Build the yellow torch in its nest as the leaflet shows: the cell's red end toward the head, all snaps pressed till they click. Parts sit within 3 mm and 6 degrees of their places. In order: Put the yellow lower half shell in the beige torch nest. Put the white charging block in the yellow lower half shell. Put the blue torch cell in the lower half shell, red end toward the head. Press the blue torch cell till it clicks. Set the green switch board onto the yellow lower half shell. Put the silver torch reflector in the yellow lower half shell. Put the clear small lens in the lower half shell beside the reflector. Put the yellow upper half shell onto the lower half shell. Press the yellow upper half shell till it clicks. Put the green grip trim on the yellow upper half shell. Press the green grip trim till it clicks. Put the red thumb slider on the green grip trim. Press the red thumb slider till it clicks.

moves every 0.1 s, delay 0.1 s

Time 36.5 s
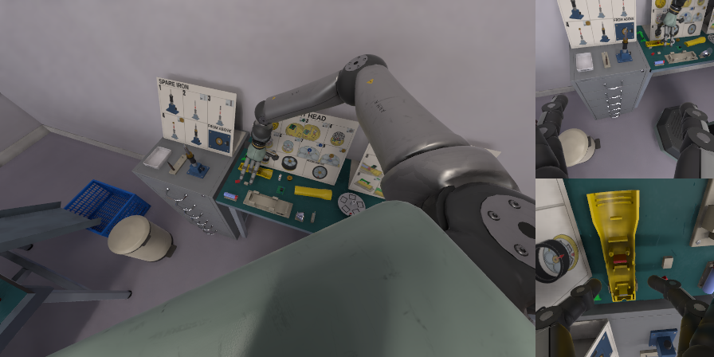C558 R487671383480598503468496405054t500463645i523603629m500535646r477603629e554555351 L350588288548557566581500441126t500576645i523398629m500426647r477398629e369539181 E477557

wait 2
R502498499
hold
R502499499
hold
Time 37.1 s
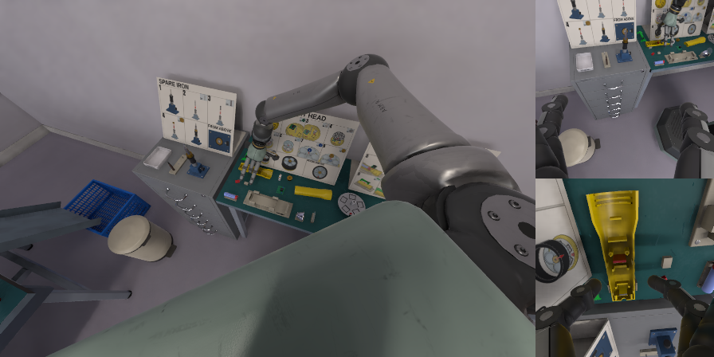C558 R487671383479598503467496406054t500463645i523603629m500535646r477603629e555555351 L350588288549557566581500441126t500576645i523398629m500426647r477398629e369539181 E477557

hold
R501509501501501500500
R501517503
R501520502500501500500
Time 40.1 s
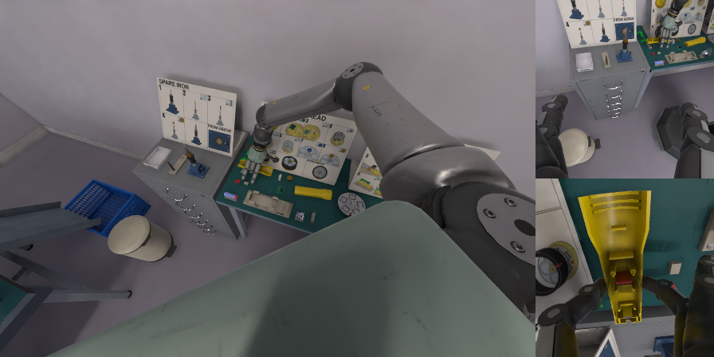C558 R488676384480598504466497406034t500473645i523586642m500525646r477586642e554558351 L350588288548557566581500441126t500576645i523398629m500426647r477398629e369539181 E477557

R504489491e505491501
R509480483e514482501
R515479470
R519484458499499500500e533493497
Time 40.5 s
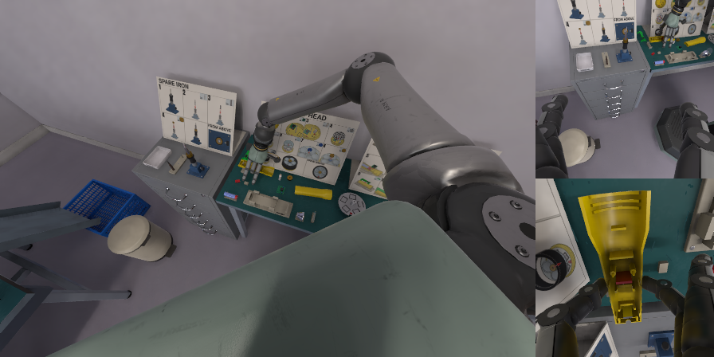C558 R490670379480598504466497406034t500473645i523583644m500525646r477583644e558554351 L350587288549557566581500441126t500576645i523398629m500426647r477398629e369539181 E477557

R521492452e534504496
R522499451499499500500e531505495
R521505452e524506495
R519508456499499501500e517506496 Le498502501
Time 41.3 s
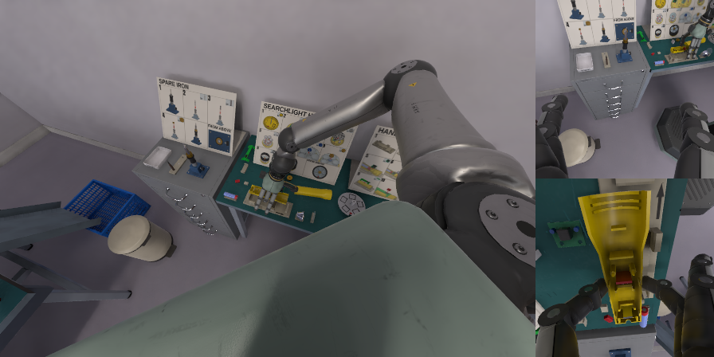C558 R503672344479598502468495405034t500473645i523583644m500525646r477583644e578556348 L349587288548557566581500441126t500576645i523398629m500426647r477398629e368539181 E477557

hold
hold
R501500498
R500500497500501499500
R500500495
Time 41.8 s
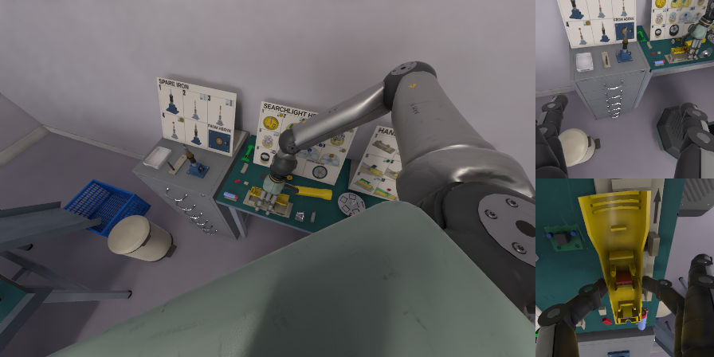C558 R504673344479598502468495405034t500473645i523583644m500525646r477583644e578557348 L349588288549557566581500441126t500576645i523398629m500426647r477398629e368539181 E477557

R499500495500501499500
R500501495500501498500
R500501495500501498500
R500502495500501499500
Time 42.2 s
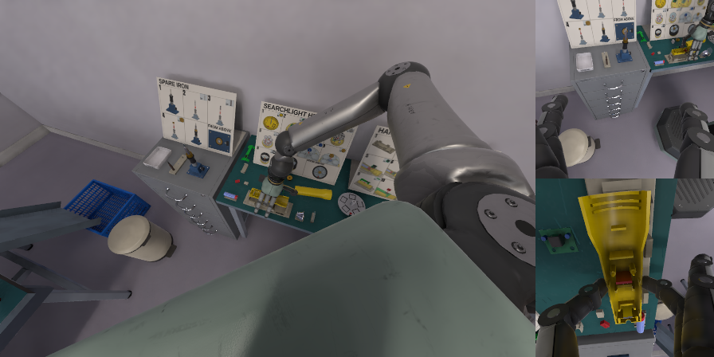C558 R503673342482598502466496406034t500473645i523583644m500525646r477583644e576557349 L349588288548557566581500441126t500576645i523398629m500426647r477398629e368539181 E477557

R500502496
R500503498
R501503499
R501503499
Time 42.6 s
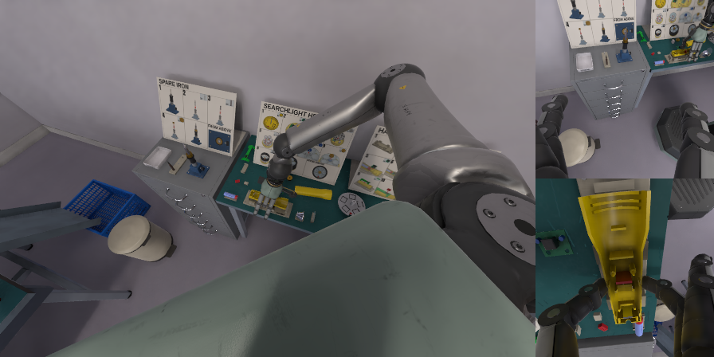C558 R502674341482598502466496406034t500473645i523583644m500525646r477583644e574558349 L350588288548557566581500441126t500576645i523398629m500426647r477398629e368539181 E477557

R501503499
R501503500
R500504500
R499504500
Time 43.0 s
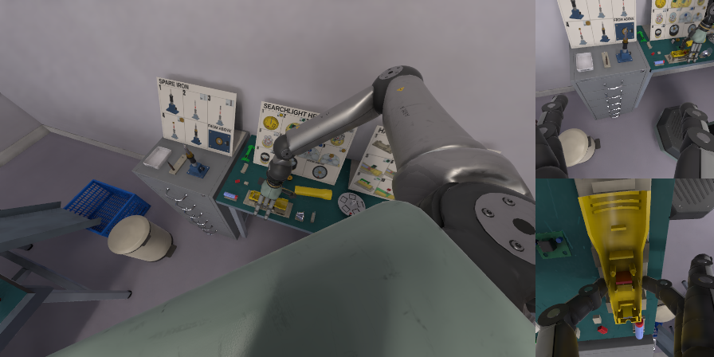C558 R502676341483598502466496406034t500473645i523583644m500525646r477583644e574559349 L350588288548557566581500441126t500576645i523398629m500426647r477398629e368539181 E477557

R500504500
R501503500501500501500
R502502499501500502500
R502502499501501502500
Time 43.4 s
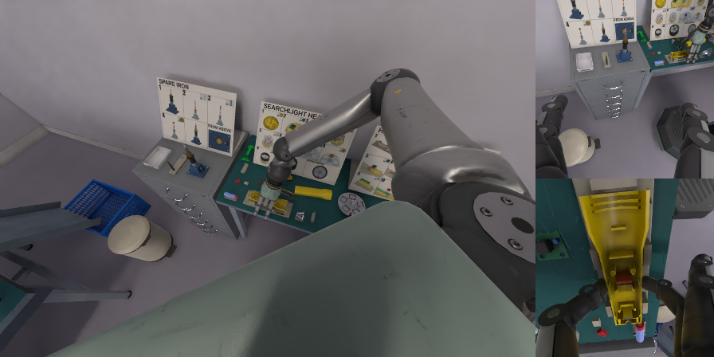C558 R502678341482598503466496406034t500473645i523583644m500525646r477583644e573561349 L350588288548557566581500441126t500576645i523398629m500426647r477398629e368539181 E477557

R502503499501500502500
R501503499
R501502500500500501500
R501502500
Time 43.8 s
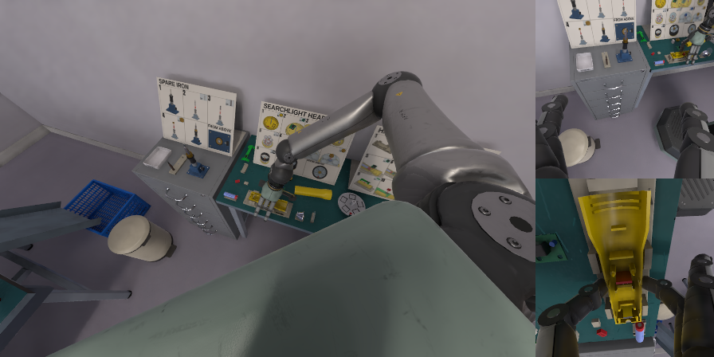C558 R502679340480598504466497406034t500473645i523583644m500525646r477583644e575562348 L349588288548557566581500441126t500576645i523398629m500426647r477398629e368539181 E477557

R501502500
R501502499
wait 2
Rt500506498i500505497m500490497r500505497
Rt500502499i500502499m500496499r500502499
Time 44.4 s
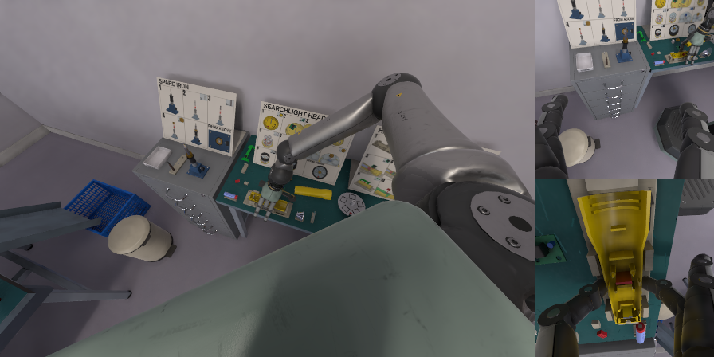C558 R502680341479598504466496406034t500473645i523583644m500524646r477583644e575563348 L349588288548557566581500441126t500576645i523398629m500426647r477398629e368539181 E477557

Rt500499500i500500501m500501500r500500501
Ri500499500r500499500
Rt500499500m500501500
Ri500498501r500498501
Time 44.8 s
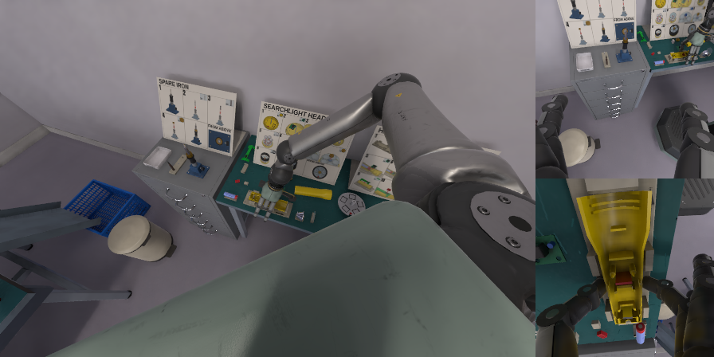C558 R502680341480598504466496406037t500471645i523582644m500526646r477582644e575563348 L350588288548557566581500441126t500576645i523398629m500426647r477398629e368539181 E477557

Rt500497500i500502499m500503500r500502499
Rt500494500i500508496m500506500r500508496
Ri500513491r500513491
R501499500t500497500i500512492m500503500r500512492
Ri500510492r500510492
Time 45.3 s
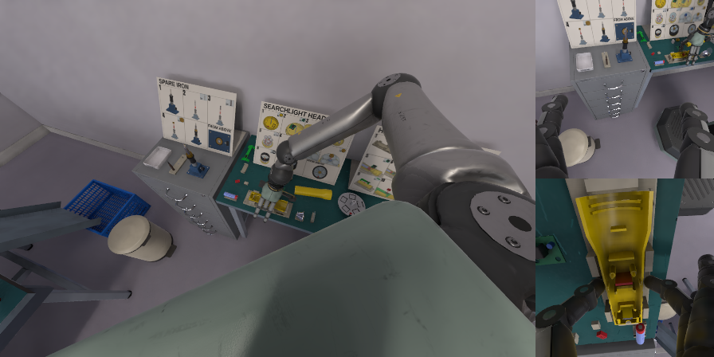C558 R502680340480598504466496406047t500467645i523588640m500531646r477588640e575563348 L350588288549557566581500441126t500576645i523398629m500426647r477398629e368539181 E477557

R501495500i500509493r500509492
R501491500i500507494r500507494
R501487500
R502486499e501490501
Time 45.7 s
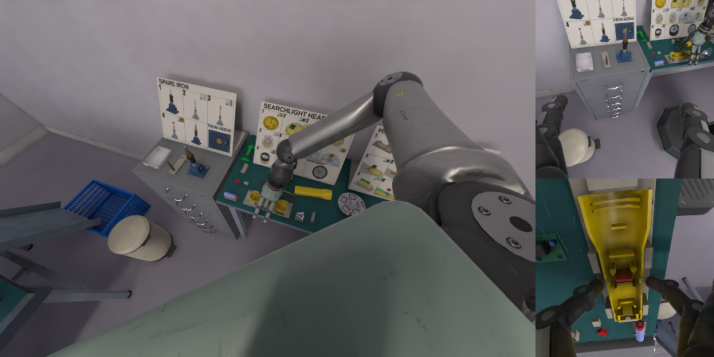C558 R502678341479598504466496406048t500466644i523600631m500532646r477600631e576562348 L350588288549557566581500441126t500576645i523398629m500426647r477398629e368539181 E477557

R502490499
hold
hold
hold
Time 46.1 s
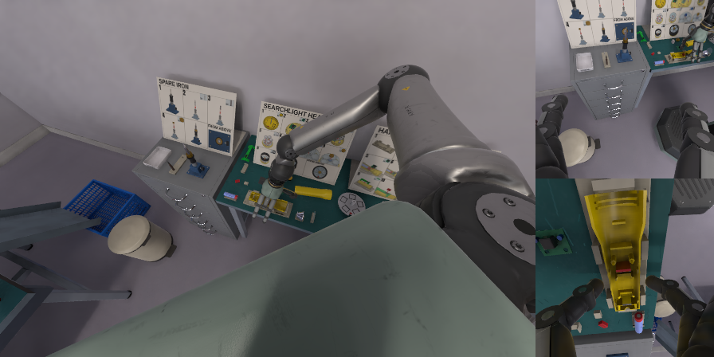C558 R502674341479598504466496406048t500466644i523602629m500532646r477602629e576559348 L349587288548557566581500441126t500576645i523398629m500426647r477398629e368539181 E477557

R508491500499505499500
R516482501498509498500
R522479502497512498500
R526481502496515497500
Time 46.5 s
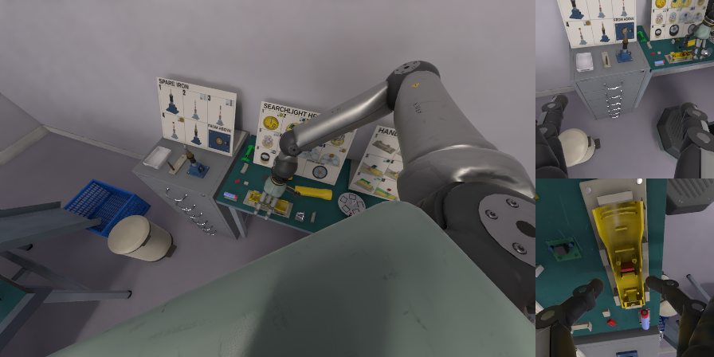C558 R507669341481598503457495410048t500466644i523602629m500532646r477602629e580556348 L350588288549557566581500441126t500576645i523398629m500426647r477398629e368539181 E477557

R527483503496516497500
R527485503495515498500
R528487504495515498500e523490490 Le499501502
R529489502495515498500e523492490
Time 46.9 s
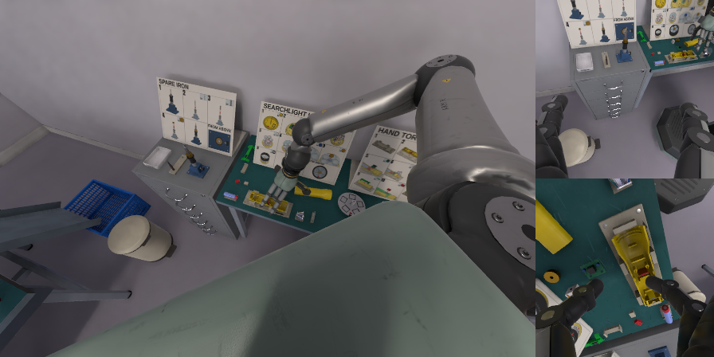C558 R518662342485599500437491423048t500466644i523602629m500532646r477602629e590552344 L349588288549557566581500441126t500576645i523398629m500426647r477398629e368539181 E477557

R528493502496513498500e521495489
R524498502497510499500
R514500501
hold
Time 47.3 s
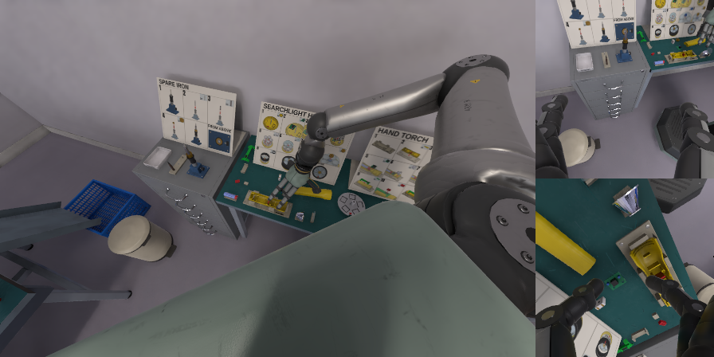C558 R528661343487599498425488435048t500466644i523602629m500532646r477602629e600550339 L349588288549557566581500441126t500576645i523398629m500426647r477398629e368539181 E477557

R501500500
hold
hold
B496495500
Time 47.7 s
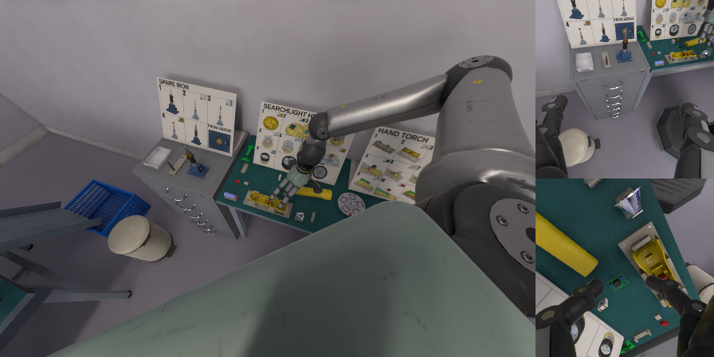C558 R529661343487599497425488435048t500466644i523602629m500532646r477602629e601550338 L349588288549557566581500441126t500576645i523398629m500426647r477398629e368540181 E477557

B488487500
B480477500
B472469500
B465461500
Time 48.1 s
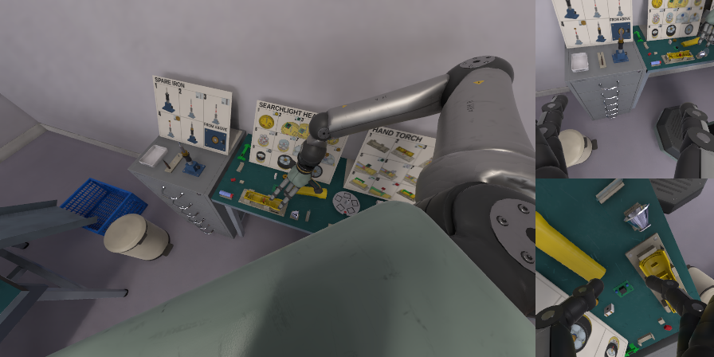C558 R530661343487599497425489435048t500466644i523602629m500532646r477602629e601550338 L351588288549557566581499441126t500576645i523398629m500426647r477398629e368539181 E477557

B461456499
B459453499
B458452500
B458453500
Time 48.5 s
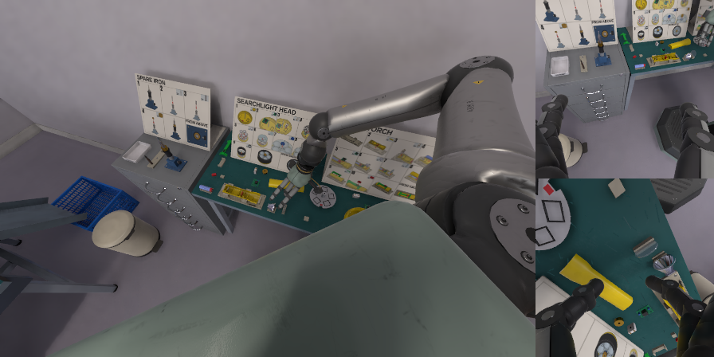C558 R529661343487599498425488435048t500466644i523602629m500532646r477602629e597550339 L350587288548557566581500441126t500576645i523398629m500426647r477398629e365539182 E477557

B460456500
B465461500
B470467500
B477474499
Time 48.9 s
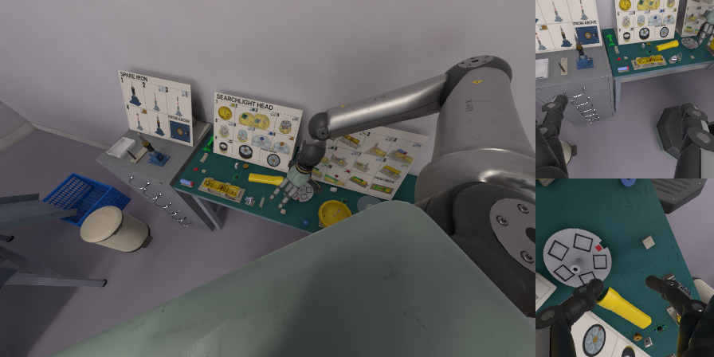C558 R528661344486599498425488435048t500466644i523602629m500532646r477602629e597550340 L349587289548557566581500441126t500576645i523398629m500426647r477398629e365540183 E477557

B485483499
hold
hold
hold
